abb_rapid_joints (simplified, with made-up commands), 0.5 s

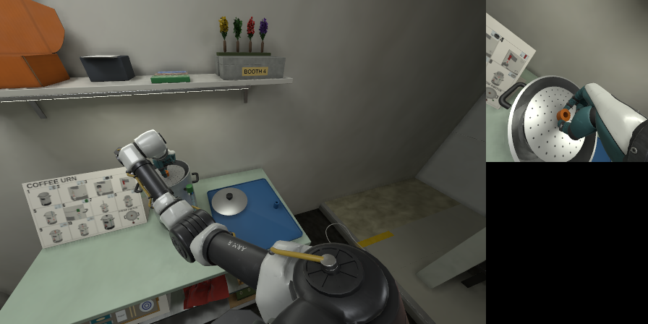R joints 57 -6 63 -22 -86 27, 679 -230 302, 1 0 -100, 88 -47 1, 11, tips 16 28 124, 15 63 125, 7 45 63, -10 43 56, -22 42 51. Torso joints 388. Base. Head -46 35. Camera 62 -66 747, 56 -59 -58, -72 -69 1
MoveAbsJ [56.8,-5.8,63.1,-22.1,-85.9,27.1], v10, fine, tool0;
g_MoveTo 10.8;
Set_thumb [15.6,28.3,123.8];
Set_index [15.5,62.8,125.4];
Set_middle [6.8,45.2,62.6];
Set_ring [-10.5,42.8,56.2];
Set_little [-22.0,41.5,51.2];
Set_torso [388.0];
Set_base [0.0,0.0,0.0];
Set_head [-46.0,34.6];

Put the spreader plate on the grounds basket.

MoveAbsJ [55.5,-5.8,62.9,-22.3,-84.5,27.6], v30, fine, tool0;
g_MoveTo 0.0;
Set_thumb [17.5,44.1,119.0];
Set_index [18.2,46.5,119.6];
Set_ring [-10.7,43.1,56.1];
Set_little [-21.4,40.8,51.4];
Set_base [0.0,-0.1,0.0];
Set_head [-45.9,34.6];
